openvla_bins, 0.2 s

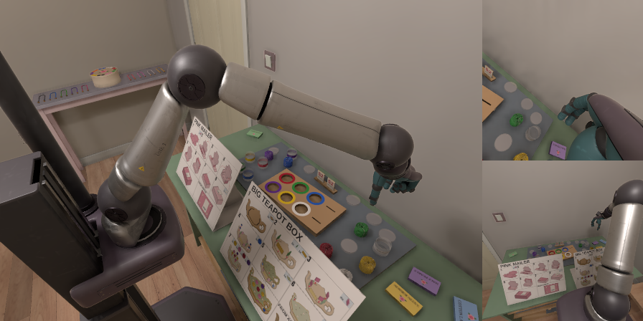R 355 83 643, 6 78 62, 80 -41 44, 59, tips 15 10 124, 24 84 126, 6 84 125, -10 40 66, -21 39 59. Base. Camera 816, -7 -78 -62

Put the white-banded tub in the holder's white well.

147 151 153 129 127 125 157 128 128 128 128 128 128 128 128 128 128 128 128 128 128 128 128 128 128
